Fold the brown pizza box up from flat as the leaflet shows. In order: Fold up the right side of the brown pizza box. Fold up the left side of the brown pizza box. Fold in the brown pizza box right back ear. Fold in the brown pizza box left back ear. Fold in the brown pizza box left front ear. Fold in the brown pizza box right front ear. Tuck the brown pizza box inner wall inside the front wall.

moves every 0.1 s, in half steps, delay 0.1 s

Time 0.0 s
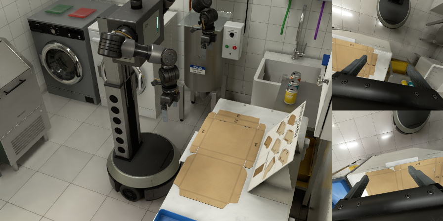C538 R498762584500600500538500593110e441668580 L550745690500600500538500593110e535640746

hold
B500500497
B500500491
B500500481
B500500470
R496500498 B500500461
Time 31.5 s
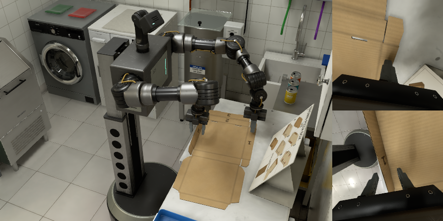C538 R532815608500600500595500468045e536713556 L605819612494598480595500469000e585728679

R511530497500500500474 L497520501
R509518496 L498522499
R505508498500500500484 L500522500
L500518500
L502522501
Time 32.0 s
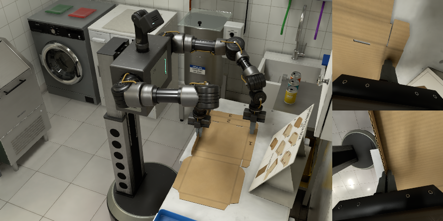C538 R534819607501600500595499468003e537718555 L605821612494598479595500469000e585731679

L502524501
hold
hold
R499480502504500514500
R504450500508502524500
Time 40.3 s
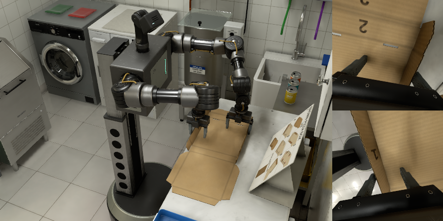C538 R532818606500600500591500459075e536719553 L588822619498600501591502459109e583726673

R492496401e452488407
R493498410e453488418
R498498427
R516500448
R538500463
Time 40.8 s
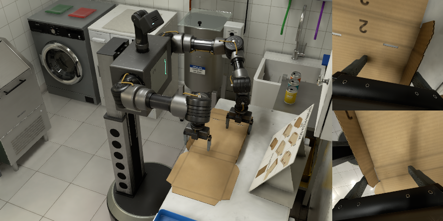C538 R530818584500600501592500460110e526717531 L588822619498600501591502459109e583726674

R550504479
R548508491
R545508505
R543506516
R538506527
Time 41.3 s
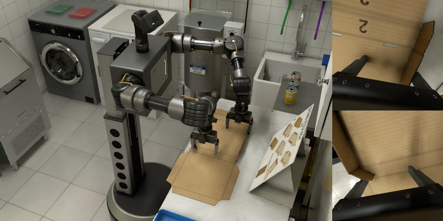C538 R540819579500600501592500460110e524718529 L588822619498600501591502459109e583726673

R531508535
R519508542
R510504546500500500500
R495502545
R487500538
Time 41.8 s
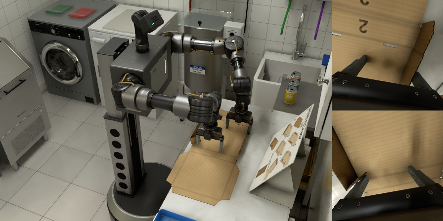C538 R546820587500600500592500460110e529720537 L588822619498600501591502459109e583726673

R483500527
R483492518
R491460509e496462507
R503428495
R530428468
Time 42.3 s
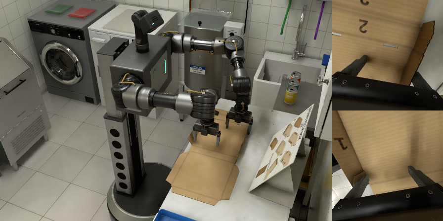C538 R542818594500600500592500460110e532718542 L588822619498600501591502459109e583726673

R552454439
R576480416
R587494404
R587500404
R579504411
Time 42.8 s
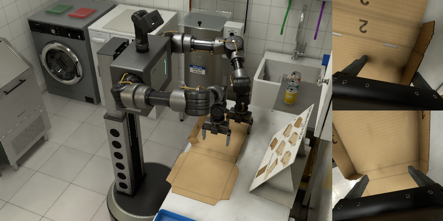C538 R555807580500600501592500460110e525710534 L588822620498600501591502459109e583726674

R558516438
R536534462e507518504
R517552484
R503560495
R478544507
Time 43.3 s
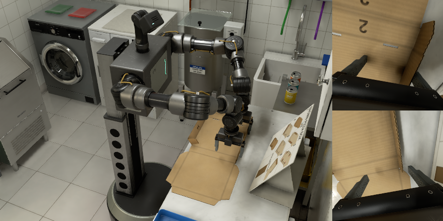C538 R567812566500600501592501460110e525713532 L588822620498600501591502459109e583726673

R459520517
R456506524
R463508528
R473508533
R483506541
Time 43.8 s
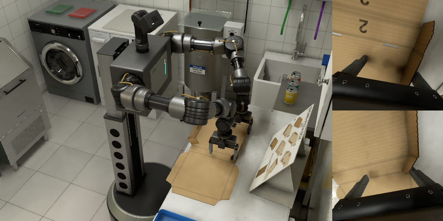C538 R560818569500600500592500460110e525717530 L588822620498600501591502459109e583726674

R495506545
R506510544
R519508542
R530504536
R535500528
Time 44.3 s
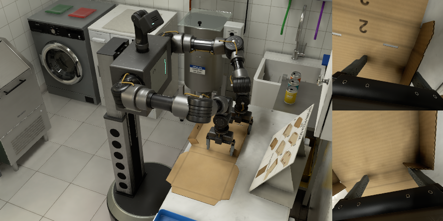C538 R558820578500600500592500460110e529719536 L588822620498600501591502459109e583726673

R536500517
R530500507
R527502501
hold
hold
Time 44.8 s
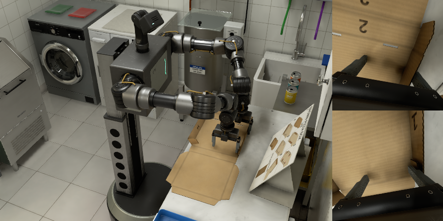C538 R566820583500600500592500460109e532720542 L588822619498600501591502459110e583726673

L497522501497500494500
hold
hold
R502462501
R494426506
R468420522
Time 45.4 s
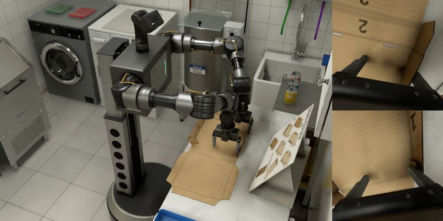C538 R566820583500600500592500460109e532719542 L588822619498600501591502459110e583726674

R431452540e489458499
R402480557e497478505
R389492568e506486519
R390500566e512496529
R400504560e516500538
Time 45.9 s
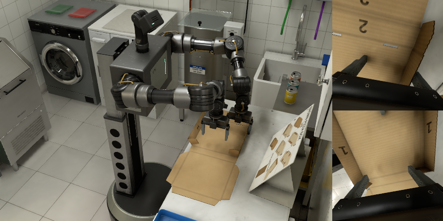C538 R550807593501600500592500460110e530710542 L588822620498600501591502459109e583726674

R427518545
R456534529
R480562512
R497578501
R527558487
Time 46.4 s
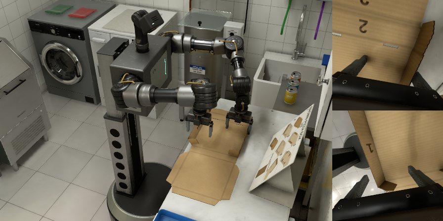C538 R534813603500600500592500460110e534714549 L588822620498600501591502459109e583726674

R552524478
R550508479500500500500
R530518486500500500500 L500518500
R512528495 L503500499
R506528497500500500500 L506484501
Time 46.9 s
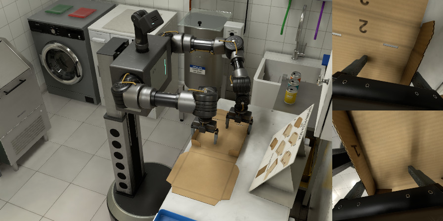C538 R541821600499600501592501461110e534722547 L588822620498600501591502459109e583726674

R504524497 L516478517
L528482537497498496500
L539494559
L544498566500496500500e513482561
L541498564e510482557
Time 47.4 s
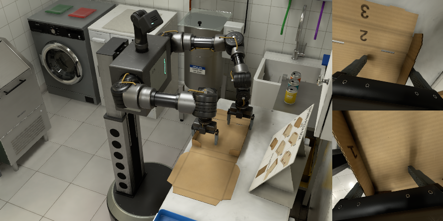C538 R541822600503600499592497461109e535723547 L591819626501600499591499460110e585724681

L528496553e508488549
L499498540
L472502531
L457508518
L458510507
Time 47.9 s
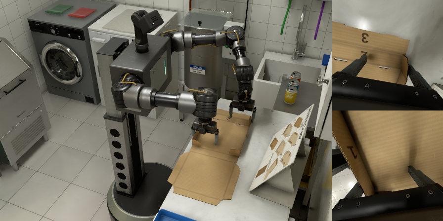C538 R542822600503600499592497461109e535723548 L594818638501600499592499461110e587721693

L458510494
L462506482
L468508472
L475512466
L484512462501500503500
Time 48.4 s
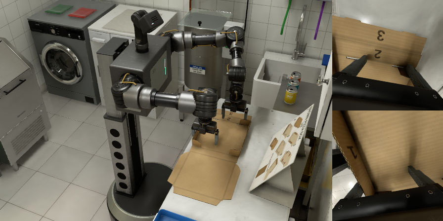C538 R542822600503600499592497461109e535723548 L584819637501600499592499461110e587722691

L493508458
L505506457
L509500462
L509466475
L501432494e494444503
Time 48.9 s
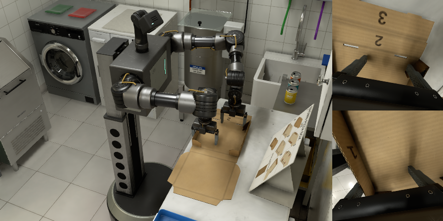C538 R542822600503600499592497461109e535723548 L582820628501600499592499461110e586724683

L481428524
L456454554
L437482577
L430496585
L428502584
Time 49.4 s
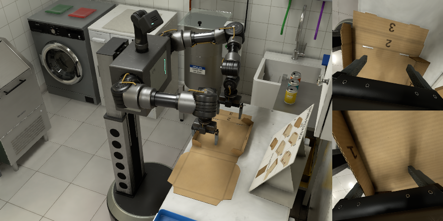C538 R542822600503600499592497461109e535723548 L575807636501600499592499461110e586714691

L433506575e503498545
L452518556
L472536535
L490554515
L498560504
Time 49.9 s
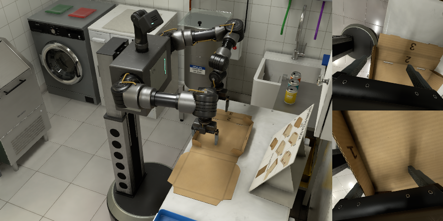C538 R542822600503600499592497461110e535723548 L560810652501600499592499461110e587716700

L503546499
hold
hold
hold
hold
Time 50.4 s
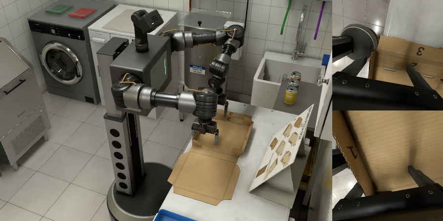C538 R542822600503600499592497461109e535723548 L560818653500600500592500461110e588723700

L504502497
L505502496
L506504494
hold
hold
L505502498
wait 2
L518502491
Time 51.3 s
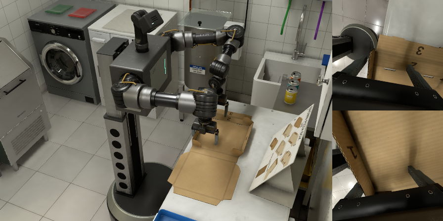C538 R542822600503600499592497461109e535723548 L560818652500600500592500461110e588724699

L540502485500498500500
L550504479500496500500
L544508476
L533510468
L524506458
